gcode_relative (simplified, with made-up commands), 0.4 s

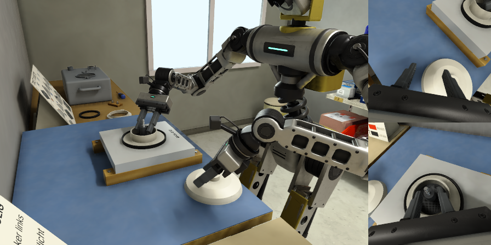R 481 -183 102, 60 44 -67, 59 -80 0, 34. L 440 113 77, 40 -52 -75, -80 -61 0, 60. Base. Camera 778 603 457, -46 -81 -37, -87 49 1

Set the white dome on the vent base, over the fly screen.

T1 G91 G1 X-7.8 Y-8.4 Z24.9 A-2.8 B0.4 C4.2 S33.8
T2 G91 G1 X-36.4 Y-18.8 Z-2.1 A-0.4 B-0.1 C-0.2 S60.0
